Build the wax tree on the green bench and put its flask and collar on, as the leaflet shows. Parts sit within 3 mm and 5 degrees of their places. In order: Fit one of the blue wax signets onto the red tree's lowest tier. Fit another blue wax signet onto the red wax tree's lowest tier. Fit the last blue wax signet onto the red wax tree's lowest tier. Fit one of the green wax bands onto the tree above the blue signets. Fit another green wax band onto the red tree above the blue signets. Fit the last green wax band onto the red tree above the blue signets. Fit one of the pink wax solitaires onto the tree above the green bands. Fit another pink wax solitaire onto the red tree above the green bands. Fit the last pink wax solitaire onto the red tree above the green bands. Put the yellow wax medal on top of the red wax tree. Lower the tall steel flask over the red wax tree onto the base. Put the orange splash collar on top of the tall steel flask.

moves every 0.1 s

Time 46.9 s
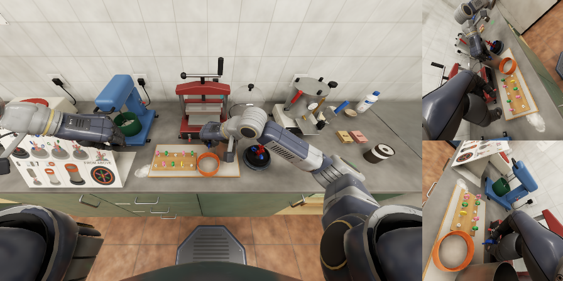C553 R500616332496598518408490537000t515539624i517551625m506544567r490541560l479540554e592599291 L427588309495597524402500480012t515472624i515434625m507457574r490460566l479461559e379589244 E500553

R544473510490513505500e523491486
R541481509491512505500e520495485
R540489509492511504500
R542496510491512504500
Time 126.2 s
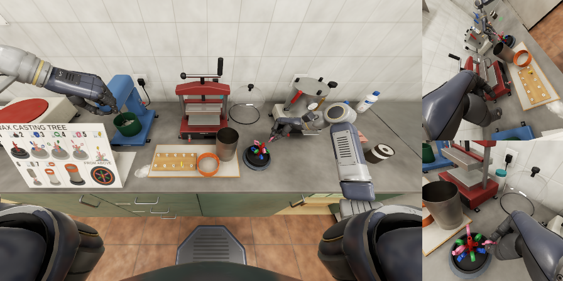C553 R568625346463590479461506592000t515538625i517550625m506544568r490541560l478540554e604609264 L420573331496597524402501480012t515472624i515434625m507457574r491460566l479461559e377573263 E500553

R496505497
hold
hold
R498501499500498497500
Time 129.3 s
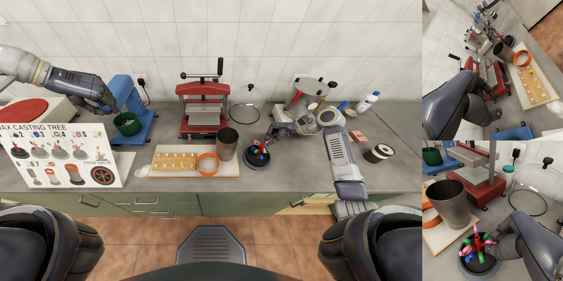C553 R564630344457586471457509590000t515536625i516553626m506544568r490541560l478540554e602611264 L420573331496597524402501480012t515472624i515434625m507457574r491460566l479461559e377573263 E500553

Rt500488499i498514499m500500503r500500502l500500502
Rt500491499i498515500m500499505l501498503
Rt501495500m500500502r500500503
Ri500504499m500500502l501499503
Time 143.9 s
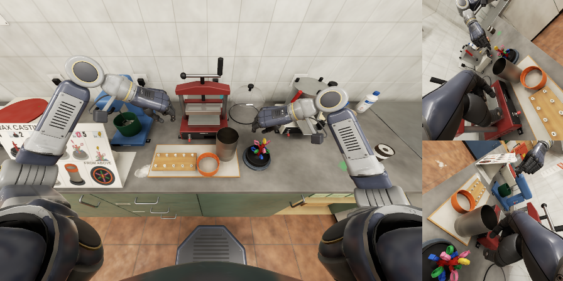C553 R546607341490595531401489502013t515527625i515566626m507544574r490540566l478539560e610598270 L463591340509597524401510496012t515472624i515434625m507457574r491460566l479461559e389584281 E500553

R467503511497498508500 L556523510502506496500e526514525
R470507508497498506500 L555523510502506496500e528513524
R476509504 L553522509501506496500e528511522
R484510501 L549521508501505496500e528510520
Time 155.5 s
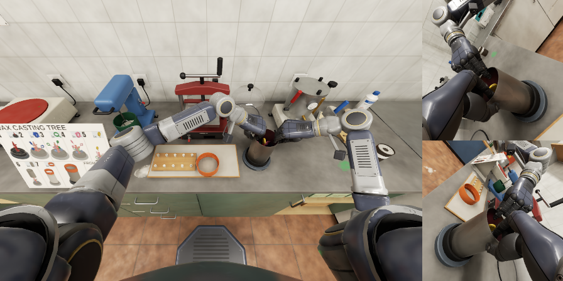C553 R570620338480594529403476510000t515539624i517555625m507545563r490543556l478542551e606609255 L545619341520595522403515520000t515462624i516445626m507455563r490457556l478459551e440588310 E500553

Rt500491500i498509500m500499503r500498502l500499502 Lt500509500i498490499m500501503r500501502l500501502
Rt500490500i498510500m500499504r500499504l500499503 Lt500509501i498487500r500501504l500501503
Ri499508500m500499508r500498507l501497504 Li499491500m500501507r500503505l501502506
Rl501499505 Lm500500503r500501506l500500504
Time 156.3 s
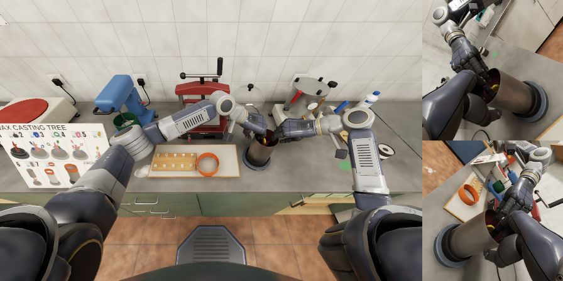C553 R570617338480594529403476510012t515528624i515567625m506543572r490541564l478539558e607608255 L545616341520595522403516520012t515472625i515433625m507457572r490459564l478460557e440587310 E500553

R502476498m500500502 L495476499m499500502l500500502
R505477498m500500502r500499501 L490476500m499499502r500501501
R508480497499501500500 L483478501
R502485496498502500500 L477483499500499500500m500499501l501501501e482493500
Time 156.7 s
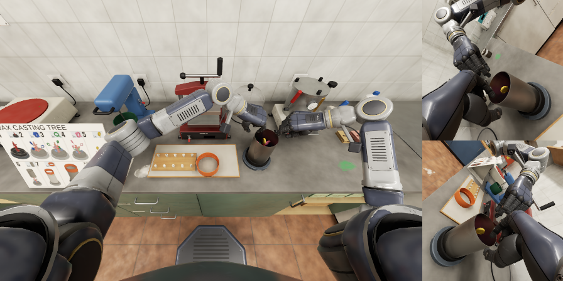C553 R572608337480594529403476510012t515528624i515567625m506543574r490540566l478539559e610604258 L541606342520595523403515520013t515472625i515433625m506457574r490460566l478460559e437583311 E500553

R490491496498503499500 L472488496500497501500e477494498
R479495496498504499500 L468492494500496502500
R474497496497504499500e499500502 L465494491500495502500
R467500495496505498500e499500504 L458495488500494502500
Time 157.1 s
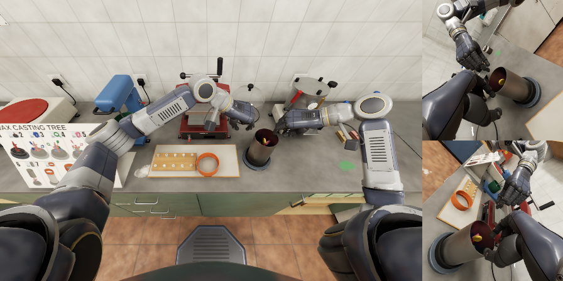C553 R566605336483595526404478517012t515528624i515567625m506543574r490540566l478539559e610603258 L528602340517596524402514515013t515472625i515433625m506457574r490460566l479461560e425582309 E500553

R457501494495507498500e496502508 L450494486499493503500
R448503494494508498500e494503513 L445493486499491504500
R442507493494509498500e491502518 L443493485499491504500
R441514493494510498500e488504520 L442493485499491504500
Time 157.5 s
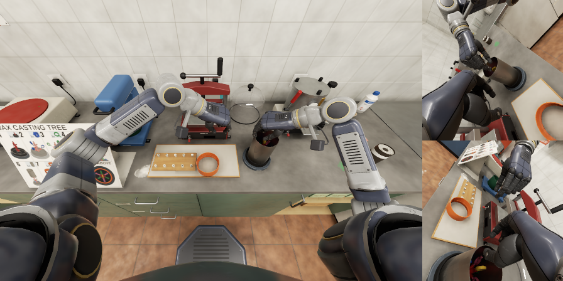C553 R544608333489598519406484530012t515528624i515567625m506543574r490540566l478539559e608604264 L504600334509596525400509502013t515472625i515433625m506457574r490460566l479461560e407583300 E500553

R443520493493510498500 L442493485499491504500
R445525493493509498500 L444493485499492504500
R446528493494509498500 L448494486499492504500e469499467
R450528493495509498500 L454494488500493504500e473496469
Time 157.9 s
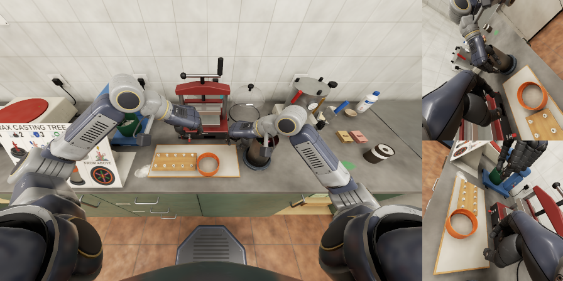C553 R520618330495599510411491544012t515528624i515567625m506543574r490540566l478539559e600607274 L480597328501597525401504488013t515472625i515433625m506457574r490460566l479461560e392583285 E500553

R454526494495508498500 L462495489500494503500
R461523495496507499500 L471496491499495502500
R468520496496505499500 L478497494499497502500
R475519497497504499500 L487498497
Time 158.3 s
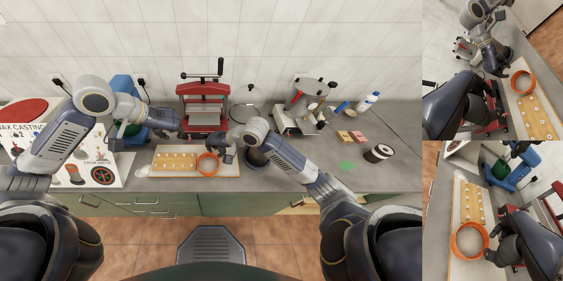C553 R502629328498600503416497554012t515528624i515567625m506543574r490540566l478539559e589610282 L465595324496597524402501481013t515472625i515433625m506457574r490460566l479461560e385584275 E500553

R479520497498504499500 L496499498500499501500
R485519497499503500500e490505502
R492517498 L501499499500500500500
R498512498500501500500
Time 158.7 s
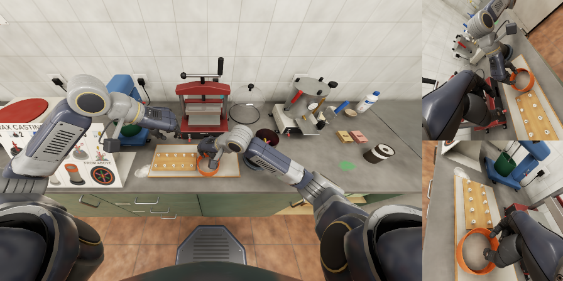C553 R495637327499600501418499557012t515528624i515567625m506543574r490540566l478539559e584613283 L464595324495597524402500480013t515472625i515433625m506457574r490460566l479461560e385583274 E500553

hold
R501500499
hold
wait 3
L502500499
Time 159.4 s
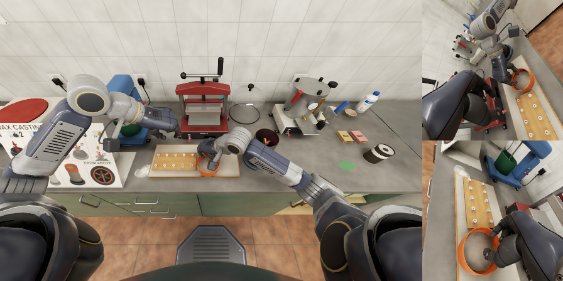C553 R495639327500600501418499558012t515528624i515567625m506543574r490540566l478539559e584613282 L464595324495597524402500481013t515472625i515433625m506457574r490460566l479461560e385583274 E500553

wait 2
L501499498
Rt500497501i499505500m500501501
Rt500481502i499522500m499505513r500500503l501500502
Rt498461498i500539495m498531536r498510530l501499516
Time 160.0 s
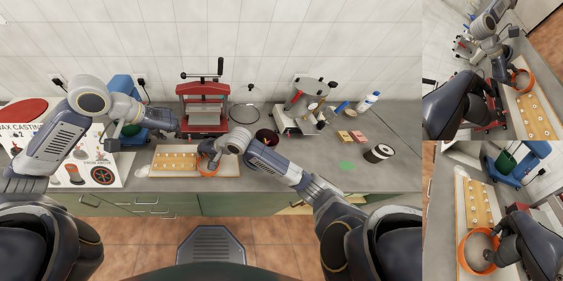C553 R495639327500600501418499558022t515523625i515574626m506544578r490540566l479539560e584613282 L464595324495597524402500481013t515472625i515433625m506457574r490460566l479461560e385583274 E500553

Rt499450489i502552484m497559538r496549549l497523542
Rt499457484i503541483m499572521r494585534l490563538
Rt499473483i503523487m500560498r498577509l487583507
Rt501487490i505509494r502545490l492561484
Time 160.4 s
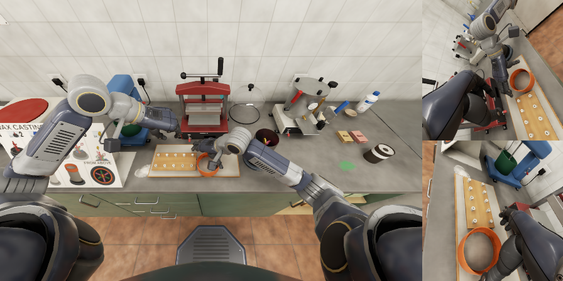C553 R495639327500600500418499558096t513469612i518627610m504617614r485615613l470597604e584613282 L464595324495597524402500481013t515472625i515433625m506457574r490460566l479461560e385583274 E500553

Rt502495494r503515492l499527480
Rt502500499i502499500m500501500r502503498l503506494
R501505499t501504504i501493506m500496504r500496504l503499501
R502512499i500493505r500496504l502498502
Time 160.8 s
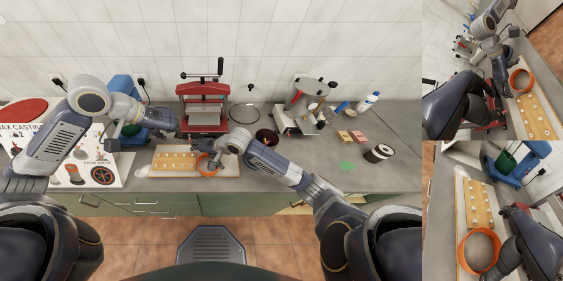C553 R495640327500600501418499558096t515465608i521627609m504628610r488628607l470622587e584614282 L464595324495597524402500481013t515472625i515433625m506457574r490460566l479461560e385583274 E500553

R502518498500499500500i500494504m500495504r500496504l501497503
R502523498t500503503i500496503m500495504r500496503l501498502
R502523499t500503502l501499502
R501519498t500503502m500497502l501499502
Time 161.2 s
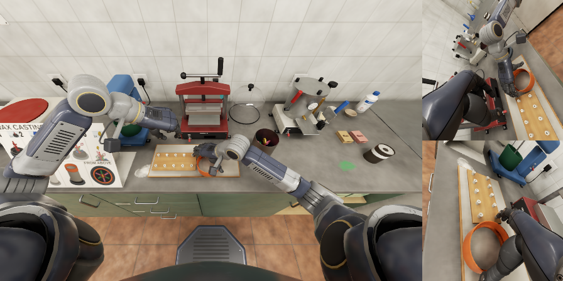C553 R496649327500600500418500557096t515470613i521621615m504622615r488623612l471619590e584617277 L464595324495597524402500481013t515472625i515433625m506457574r490460566l479461560e385583274 E500553

R501512499m500499500r500499501l501498502
Rt500502501i500497501m500499500
R500500499i500499500m500500501
Rt500502501i500499501m500500501
Rt500499499i500502499r500499501l499500500
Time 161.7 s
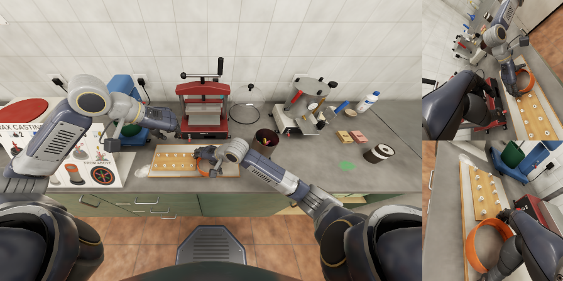C553 R496652327500600500418500557096t515473614i521619616m504621616r488622613l472615594e584618275 L464595324495597524402500481013t515472625i515433625m506457574r490460566l479461560e385583274 E500553

Rt500504503i500497503m500495504r500494504l500495504
Rt500505503i500495503
Ri500495504m500494504r500494504l500494505
Rt500503502i500494504m500494504r500495503l499492505
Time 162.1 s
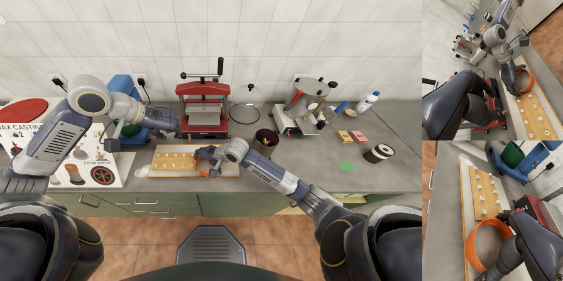C553 R496652327500600500418500557096t515478617i521615619m504615621r488615617l472607600e584618275 L464595324495597524402500481013t515472625i515433625m506457574r490460566l479461560e385583274 E500553

Rt500502501i500495503m500494503r500495503
Rt500502502i500493504m500494503r500495503l500496502
Rt500503502i500493504m500494503r500495503l500500501
Rt500503502i500493503m500495502r500495502l500501500
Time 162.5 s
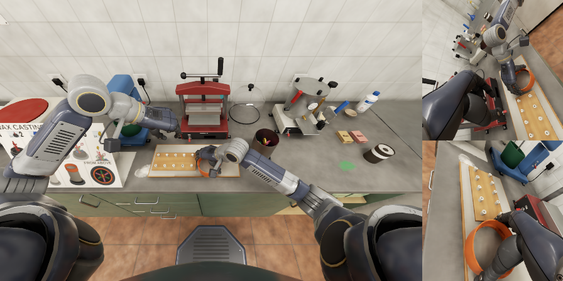C553 R496652327500600501418499557096t515480619i521609623m504608625r488609621l472603603e584618275 L464595324495597524402500481013t515472625i515433625m506457574r490460566l479461560e385583274 E500553

R501500499t500502500i500498500m500495501r500494501
Ri500499500m500495500r500495500l500496502
Rm500495500r500494500
Rm500494500r500494500
Rt500503501i500499500m500499500r500499500l500501500
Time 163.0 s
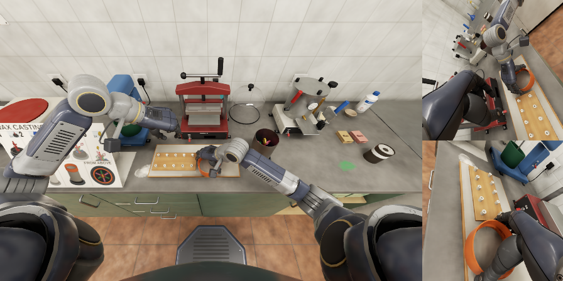C553 R496652327500600500418500557096t515480619i521608623m504602625r488599621l472599605e584618275 L464595324495597524402500481013t515472625i515433625m506457574r490460566l479461560e385583274 E500553

Rt500509503i500496501m500499501
Rt500514505i500494502m500498501
Rt500511504m500495501
R500495499t499508502m500493501r500497501
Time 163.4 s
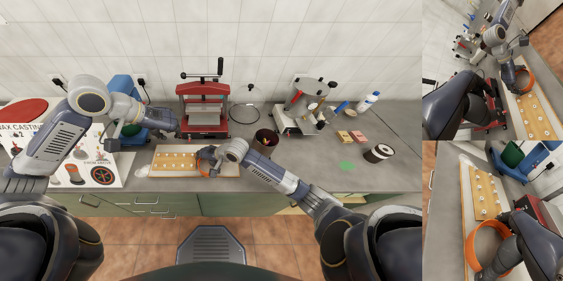C553 R496652327500600500418500557096t516485621i521608623m504604625r488602621l472599605e584618275 L464595324495597524402500481013t515472625i515433625m506457574r490460566l479461560e385583274 E500553

R500486499i499493502
R502474500500500500500t499507501e504489513
R505464500e505485518
R511460501e508485515
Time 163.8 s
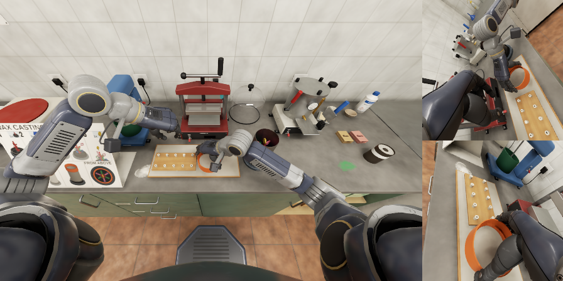C553 R497640327500600500418500557096t516486621i521607623m504605625r488601622l472599605e585614280 L464595324495597524402500481013t515472625i515433625m506457574r490460566l479461560e385583274 E500553

R519461503e511485511
R528462505t497505501e516484506
R536463506e520484501
R541463507e522483499
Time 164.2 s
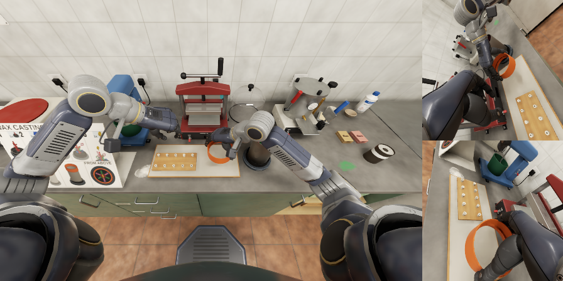C553 R510623330500600500418500557096t516486621i521607623m504604625r488601622l472599605e592608283 L464595324495597524402500481013t515472625i515433625m506457574r490460566l479461560e385584274 E500553

R543462507e523481498
R541463507e521481498
R537467506e517483498
R533475505e514486497 L500500499
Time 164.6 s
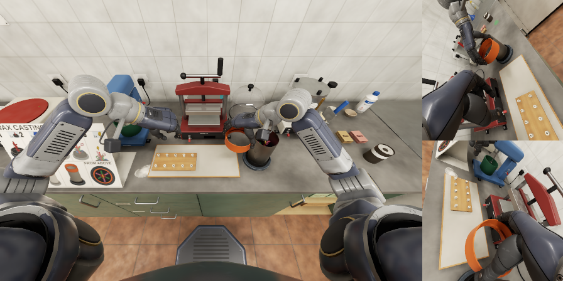C553 R528608333500600500418500557096t516486621i521607623m504604625r487601622l472599605e601600281 L464595324495597524402500481013t515472625i515433625m506457574r490460566l479461560e385584274 E500553

R531482505t496505501e512490495
R532489506e511495491
R536495506e511498487
R538499506e510500485
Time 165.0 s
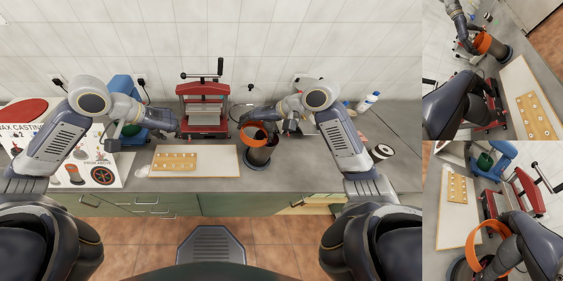C553 R543604336500600500418500557096t514485621i521607623m504604625r487601622l472599605e606597277 L464595324495597524402500481013t515472625i515433625m506457574r490460566l479461560e385584274 E500553

R536501506e508500487
R530501505e506500490
R523501504e505500493
R517504502e503501494
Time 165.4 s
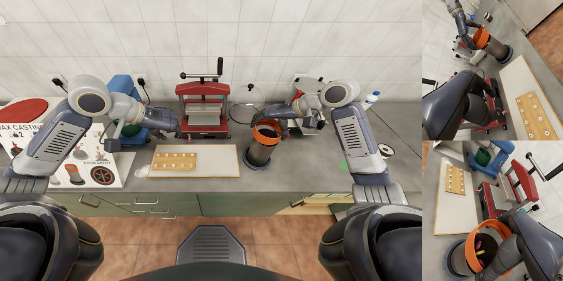C553 R555605339500600500418500557096t514485621i521607623m504604625r487601622l472599605e609597272 L464595324495597524402500481013t515472625i515433625m506457574r490460566l479461560e384584274 E500553

R511508501t499505501
R506508500
hold
R500500499
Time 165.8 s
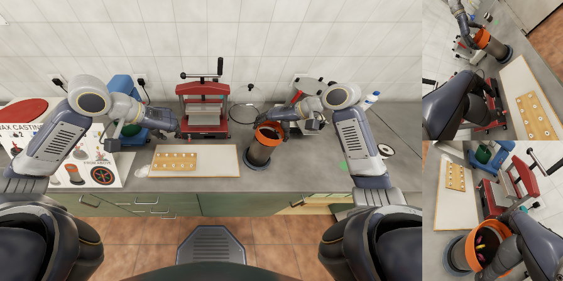C553 R558607339500600500418500557096t515485621i521607623m504604625r487601622l472599605e609599270 L464595324495597524402500481013t515472625i515433625m506457574r490460566l479461560e385584274 E500553

Ri500493503
hold
R498499499
R497499499499500500500i500490503
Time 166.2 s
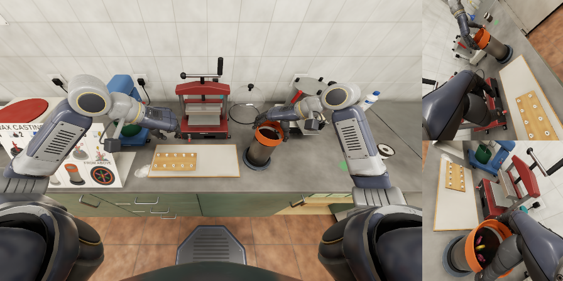C553 R557607339500600500418500557096t515485621i521609623m504604626r487601622l472599605e609599270 L464595324495597524402500481013t515472625i515433625m506457574r490460566l479461560e385584274 E500553

R497501498
R498504498499500500500
R499506499
R500507499
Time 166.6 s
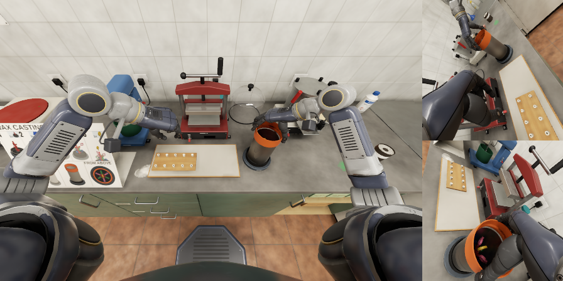C553 R556609339500600498418501557096t515485621i522607623m504604626r487601622l472599605e609600270 L464595324495597524402500481013t515472625i515433625m506457574r490460566l479461560e385584274 E500553

R500507499
R500506499
R500505499
R500504499
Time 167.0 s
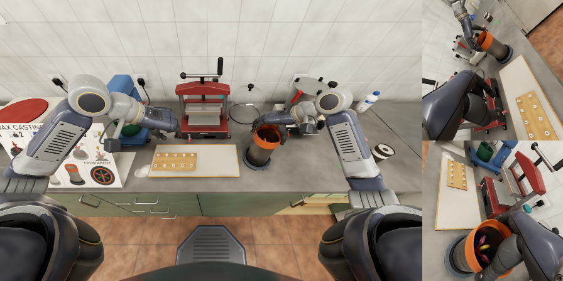C553 R556612339500600498418501557096t515485621i522607623m504604626r487601622l472599605e608601269 L464595324495597524402500481013t515472625i515433625m506457574r490460566l479461560e385584274 E500553

Rt499505501i498492502
R500500499
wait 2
Rt499504501i500496501m501496500r500499500
Rt500501500i500499500m500499500l500501500
R500500498t500499499i500501499m500501500r500501500
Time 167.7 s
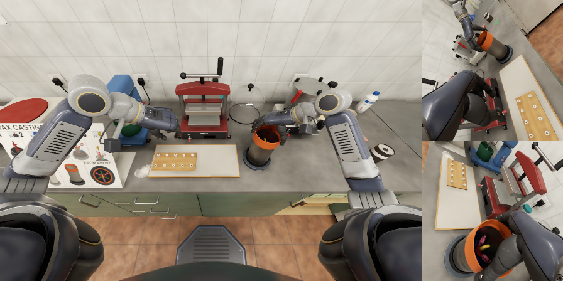C553 R557613339500600498418501557096t515484620i521606623m504604625r487601622l472599605e608602269 L464595324495597524402500481013t515472625i515433625m506457574r490460566l479461560e385584274 E500553

Rt500498499i500502499m500502500r500502500l500502499
Rt497497498i500504498m500504499r500504500l500503499
Rt500496498i500505497m500506497r500506499l500504498
Rt502489494i500514491m500515490r500519490l500514490
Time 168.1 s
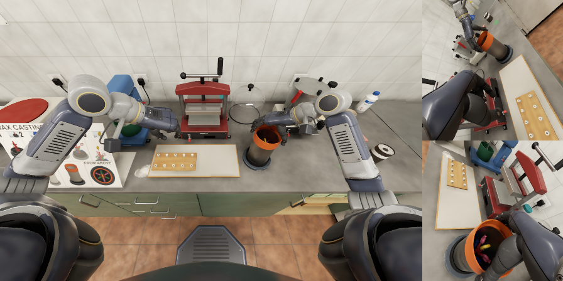C553 R557613339500600498418501557096t514481618i521610621m504608624r487605622l472601604e608602268 L464595324495597524402500481013t515472625i515433625m506457574r490460566l479461560e385584274 E500553

Rt503488494i500514491l499519485
Rt498493496m500511493l499515488
Rt499497497m500507496r500507495
Rm500504497l499504496
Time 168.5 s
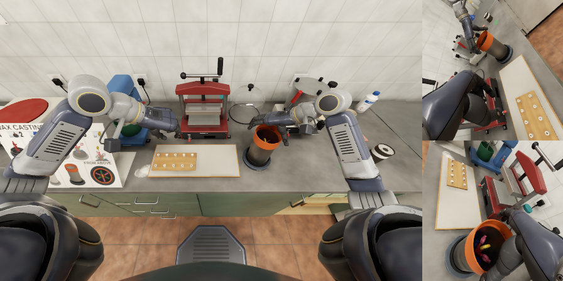C553 R557613339500600498418501557096t515470613i521624612m504623615r487622612l471619590e608602268 L464595324495597524402500481013t515472625i515433625m506457574r490460566l479461560e385584274 E500553

hold
R500497499l500501499
R499489499
R499480499
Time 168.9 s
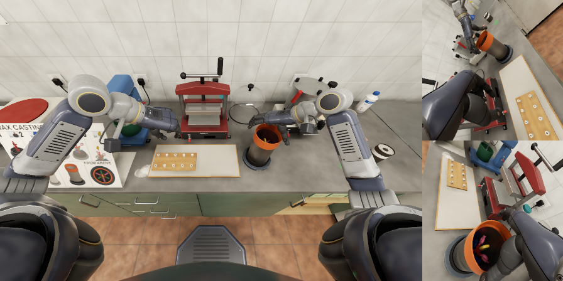C553 R556611339500600498418501557096t515469612i521624612m504625613r487625610l471621588e608601269 L464595324495597524402500481013t515472625i515433625m506457574r490460566l479461560e385584274 E500553

R500471499
R500466499501498499500e508477513
R500469498503494498500
R500476498506490498500
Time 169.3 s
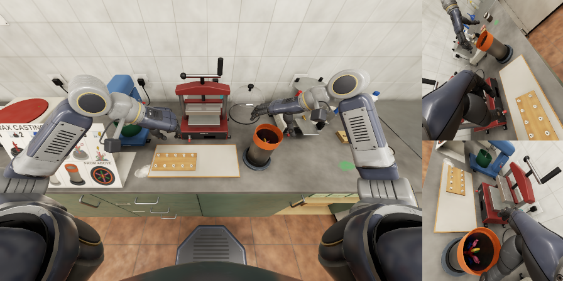C553 R556598339502600501415501553096t515469612i521624612m504625613r487625610l471621588e611592274 L464595324495597524402500481013t515472625i515433625m506457574r490460566l479461560e385584274 E500553

R500487498509486498500
R500497497510484497500
R501501497509484496500
R501502498509485496500
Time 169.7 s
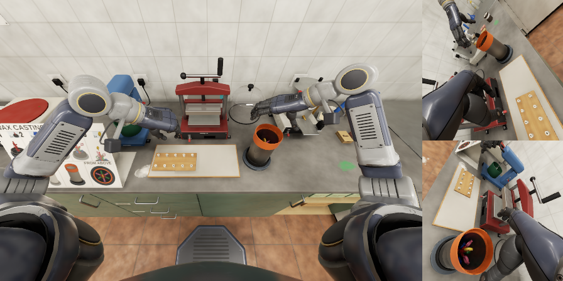C553 R557595339504599515405499532096t515469612i521624612m504625613r487625610l471621588e611592275 L464595324495597524402500481013t515472625i515433625m506457574r490460566l479461560e385584274 E500553

R500501498507488498500
R500500498505492499500
R500500499502496499500
hold
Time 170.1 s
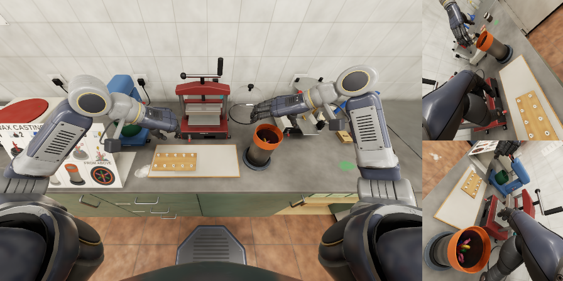C553 R557595339504597524402500519096t515469612i521624612m504625613r487625610l471621588e611593274 L464595324495597524402500481013t515472625i515433625m506457574r490460566l479461560e385584274 E500553

hold
hold
hold
hold
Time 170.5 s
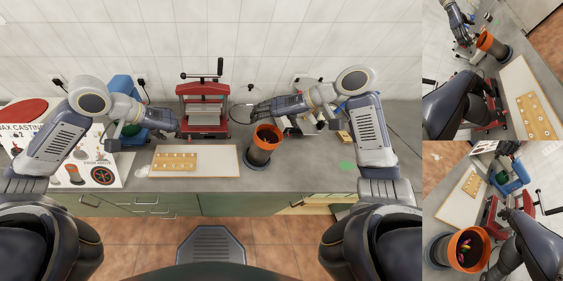C553 R557595339504597523402500519096t515469612i521624612m504625613r487625610l471621588e611593274 L464595324495597524402500481013t515472625i515433625m506457574r490460566l479461560e385584274 E500553

hold
hold
hold
hold
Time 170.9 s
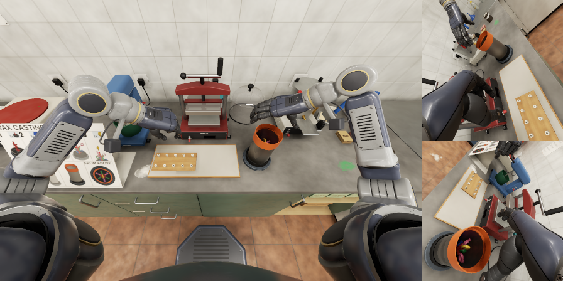C553 R557595339504597523402500519096t515469612i521624612m504625613r487625610l471621588e610593274 L464595324495597524402500481013t515472625i515433625m506457574r490460566l479461560e385584274 E500553

done
